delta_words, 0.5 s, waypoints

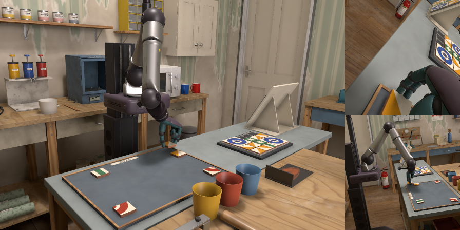R -4 406 1125, 0 100 1, 73 -1 68, 43, tips 15 17 124, 24 75 126, 7 74 125, -10 40 60, -21 40 54. Base. Camera 1311, 1 24 97, 100 -3 0

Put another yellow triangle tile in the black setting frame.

R right 138 up 16 away 76 tipaway 0 close 14t501512499i499496499m500494499r500502496l500502497 B500501500
